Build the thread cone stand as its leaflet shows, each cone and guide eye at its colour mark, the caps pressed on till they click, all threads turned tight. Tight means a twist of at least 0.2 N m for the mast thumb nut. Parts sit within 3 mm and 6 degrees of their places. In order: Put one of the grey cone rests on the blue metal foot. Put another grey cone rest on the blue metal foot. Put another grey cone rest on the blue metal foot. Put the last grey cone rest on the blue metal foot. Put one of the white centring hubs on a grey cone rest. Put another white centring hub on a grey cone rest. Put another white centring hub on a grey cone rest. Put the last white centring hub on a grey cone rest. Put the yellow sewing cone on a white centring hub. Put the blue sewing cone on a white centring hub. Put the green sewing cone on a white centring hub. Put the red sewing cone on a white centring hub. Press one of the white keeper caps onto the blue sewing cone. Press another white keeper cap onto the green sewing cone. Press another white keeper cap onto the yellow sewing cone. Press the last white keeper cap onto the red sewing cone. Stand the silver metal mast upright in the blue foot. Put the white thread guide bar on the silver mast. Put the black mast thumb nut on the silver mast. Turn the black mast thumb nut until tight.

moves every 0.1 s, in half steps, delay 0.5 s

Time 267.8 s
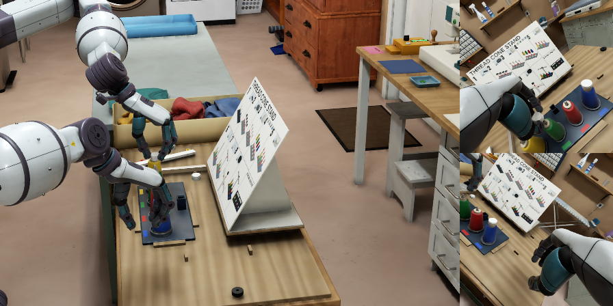C523 R448691604500600500593500537033t521531653i533584654m509585654e357624501 L445693698500600501400500502017t521464653i534426655m509426654e385607806

hold
L500502500
L498506497
L495512494
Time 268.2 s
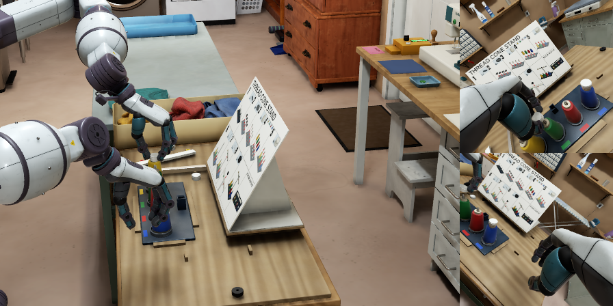C523 R448691605500600500593500537033t521531653i533584654m509585654e357624501 L444694699500600500400500502017t521464653i534426655m509426654e385607806

L496520495
L499526498
L500524500
L500518500
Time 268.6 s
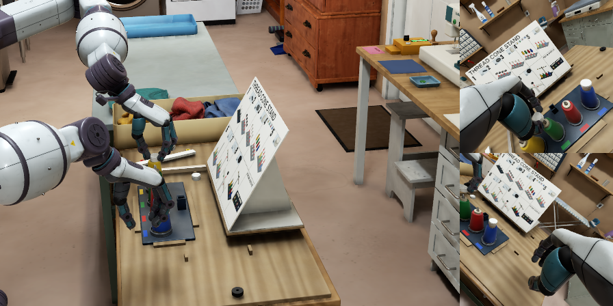C523 R448691605500600500593500537033t521531653i533584654m509585654e357624501 L444694698500600500400500502017t521464653i534426655m509426654e385607806

L500514500
L500510500
L497510500
L498512501
